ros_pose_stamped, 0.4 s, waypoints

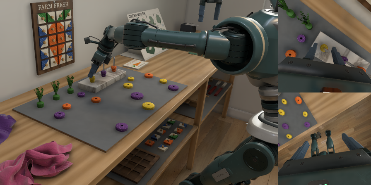R 396 -130 1143, 0 0 -100, 0 -100 0, 110. L 650 347 886, 33 27 -90, 63 -78 0, 48. Base. Camera -383 1031 1366, 66 -63 -42, -67 -74 6
right_pose: {position: {x: 0.3959, y: -0.1300, z: 1.1428}, orientation: {x: -1.000, y: 0.000, z: 0.000, w: 0.000}}
right_gripper: {position: 0.1100}
left_pose: {position: {x: 0.6498, y: 0.3473, z: 0.8860}, orientation: {x: -0.921, y: -0.324, z: -0.206, w: 0.072}}
left_gripper: {position: 0.0483}
base: {forward: 0.0000, left: 0.0000, turn_left: 0.000}

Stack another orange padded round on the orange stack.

right_pose: {position: {x: 0.3956, y: -0.1302, z: 1.1430}, orientation: {x: -1.000, y: 0.000, z: 0.000, w: 0.000}}
left_pose: {position: {x: 0.6355, y: 0.3730, z: 0.9555}, orientation: {x: -0.928, y: -0.304, z: -0.205, w: 0.065}}
base: {forward: -0.0001, left: -0.0001, turn_left: 0.000}
